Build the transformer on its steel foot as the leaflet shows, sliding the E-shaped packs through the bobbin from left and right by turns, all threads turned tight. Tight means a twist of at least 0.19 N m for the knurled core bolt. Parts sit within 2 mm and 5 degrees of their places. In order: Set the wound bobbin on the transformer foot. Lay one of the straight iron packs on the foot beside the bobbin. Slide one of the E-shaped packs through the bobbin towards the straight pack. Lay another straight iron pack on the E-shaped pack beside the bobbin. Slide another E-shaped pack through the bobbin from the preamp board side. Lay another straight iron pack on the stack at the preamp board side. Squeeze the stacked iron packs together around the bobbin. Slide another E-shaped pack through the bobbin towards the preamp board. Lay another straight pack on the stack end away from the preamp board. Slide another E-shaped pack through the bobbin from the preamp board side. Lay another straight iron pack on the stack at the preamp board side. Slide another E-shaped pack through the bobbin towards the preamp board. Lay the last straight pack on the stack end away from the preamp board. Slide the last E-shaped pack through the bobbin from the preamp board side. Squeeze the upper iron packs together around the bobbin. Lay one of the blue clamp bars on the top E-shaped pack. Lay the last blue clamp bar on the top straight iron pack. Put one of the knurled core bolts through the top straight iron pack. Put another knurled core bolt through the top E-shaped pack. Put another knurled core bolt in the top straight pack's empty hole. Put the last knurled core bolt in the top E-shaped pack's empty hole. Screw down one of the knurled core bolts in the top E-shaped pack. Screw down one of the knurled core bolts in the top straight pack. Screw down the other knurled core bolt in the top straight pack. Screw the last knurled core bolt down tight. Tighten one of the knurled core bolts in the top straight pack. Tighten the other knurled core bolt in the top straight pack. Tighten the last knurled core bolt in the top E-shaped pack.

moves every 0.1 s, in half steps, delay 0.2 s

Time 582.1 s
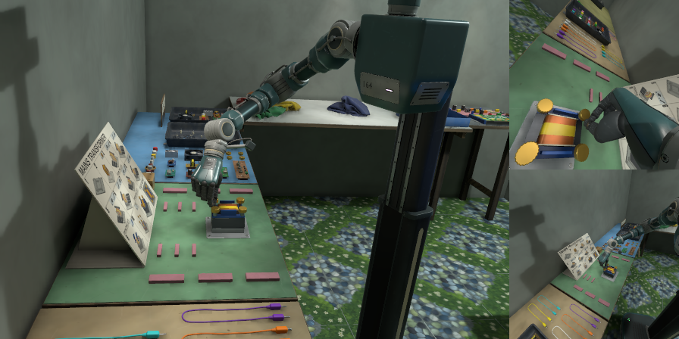C521 R476639539499600500480500402000t523539622i518546621m507545562r490543556l478541551e525563624

Rt496512495i501497498m500500502r500499502
Rt494496499i498513503m500499506l501499504
Rt494483501i497527505m499499509r500499505l501498506
Rt494482501i496530505m499500506r500499504l500499504
Rt497487501i496535506m500501504
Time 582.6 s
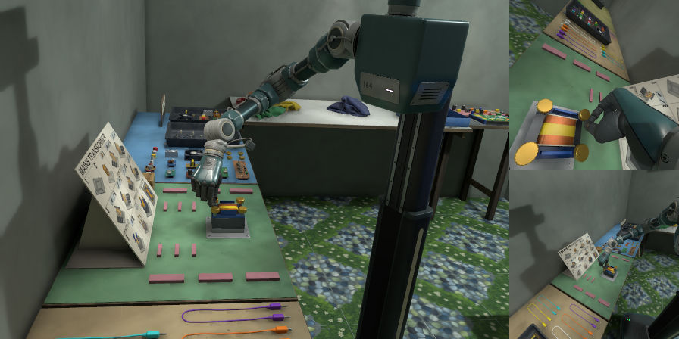C521 R476639539500600500480500402000t521536623i518546620m507544565r490542558l478541553e525563624

Ri497529503m500500502r500500502l500500502
Rt499499500i499506500
Rt499501500i500495500m500499502r500500502
Ri501492500m500500501r500500502l501500501
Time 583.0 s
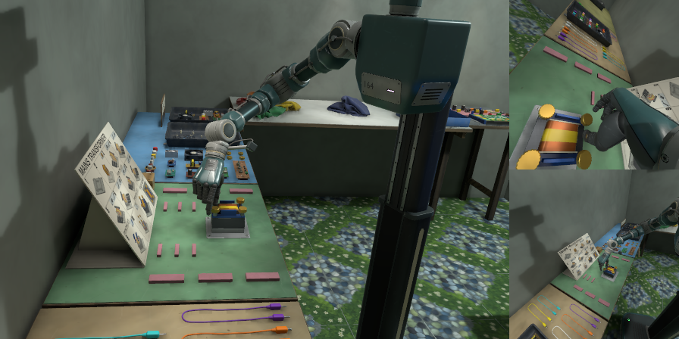C521 R477639537500600500481500402028t516519624i514581626m506544573r490541562l478540557e525563623

Ri501494500
hold
Rt500501500r500499501
R504498499
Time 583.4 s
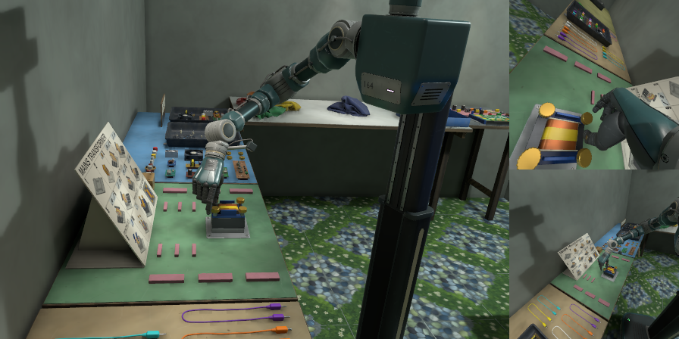C521 R477639538501600499480499402024t515520624i515575626m506544574r490541565l479540559e525563623

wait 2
R513480502501494497500
R523464504501484497500
R526470514500468500500
R529490521500454500500
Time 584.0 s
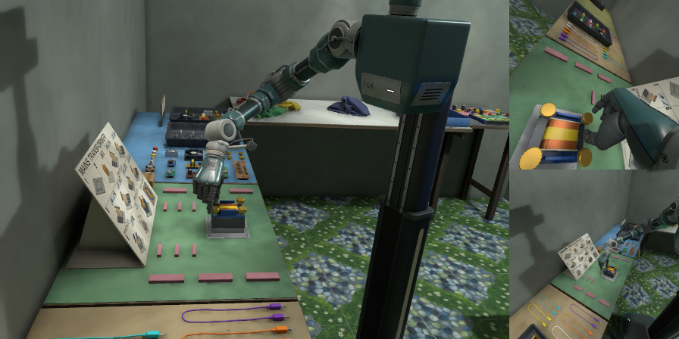C521 R478638538501600500482500402023t515521624i515574626m506544574r490540566l479540559e525562624

R527498527500446500500
R529500528500444500500
R529500528500444500500
R529500528500446500500
